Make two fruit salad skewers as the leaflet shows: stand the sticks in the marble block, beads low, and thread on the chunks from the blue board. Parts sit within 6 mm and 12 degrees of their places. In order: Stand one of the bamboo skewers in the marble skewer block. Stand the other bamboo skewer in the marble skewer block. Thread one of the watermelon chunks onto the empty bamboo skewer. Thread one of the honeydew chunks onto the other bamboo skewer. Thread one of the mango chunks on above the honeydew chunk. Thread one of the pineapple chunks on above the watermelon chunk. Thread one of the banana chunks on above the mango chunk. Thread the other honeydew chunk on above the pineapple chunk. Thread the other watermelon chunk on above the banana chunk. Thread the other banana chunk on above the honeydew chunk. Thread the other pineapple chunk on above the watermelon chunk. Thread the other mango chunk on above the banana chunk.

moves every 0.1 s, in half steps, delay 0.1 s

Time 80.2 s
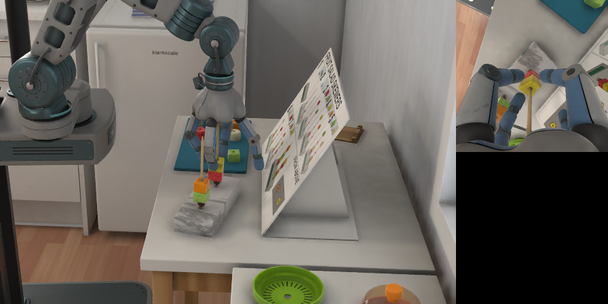C526 R498674608500600499595500469098t500470658i530500658m500587658r470500658e433580623

R500412500m500490500
R500398500t500501500i499500500m500490499
R500392502m500490500
R499398510m500490500
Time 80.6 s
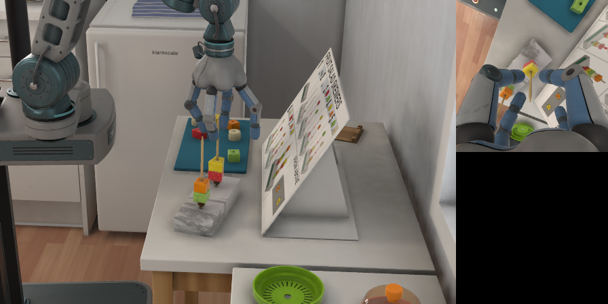C526 R498653609501600499595499469083t500471658i529500658m500573658r471500658e428577624

R495432542500506502500m500489500
R490472577500510502500m500489500
R488508599500510502500m500489500
R487530601502510502500m500489500
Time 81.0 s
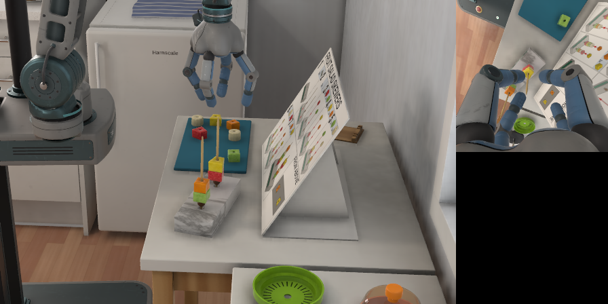C526 R496645622500600499593499463071t500471658i529500658m500561658r471500658e424575628

R487540601502510500500m500489500
R485542601502512500500m500488500
R485542601502512500500m500488500
R487544601502510500500m500487500e510506517
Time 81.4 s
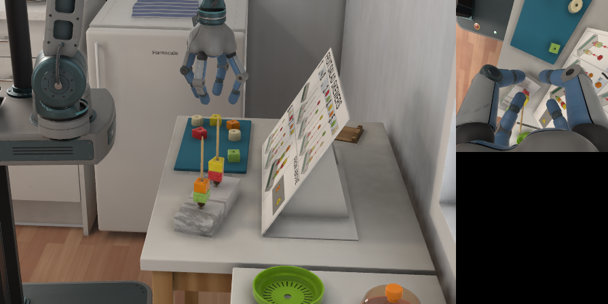C526 R493656647500600499589500455056t500471658i529500658m500546658r471500658e424574632

R487544601502510500500m500487500e515510522
R485542601502512500500m500486500e521508525
R485542601502512500500t500501499i498500499m500498499r502500499
R487544601502510500500t500500499i500500499m500492500r499500500
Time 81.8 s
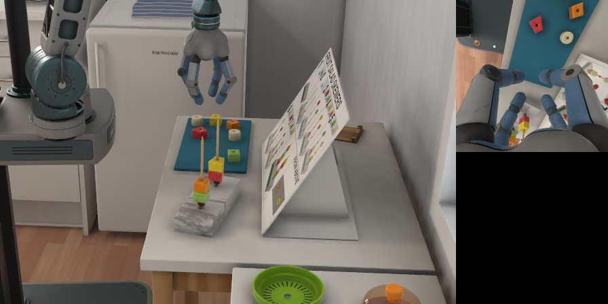C526 R490664666499600499585500448043t500471658i529500658m500534658r472500658e429576637

R485544601502510500500i501500500
R485544601502510498500t500499500i501500500r499500500
R490542599502510498500m500497499
R488542597502510500500t500500501
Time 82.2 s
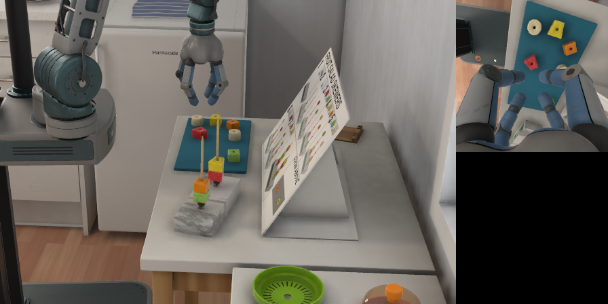C526 R487673687500600499581500441039t500471657i529500657m500529658r471500657e437578646

R488550593502510500500
R490556583500510500500e531528558
R493556556
R495550526502502498500
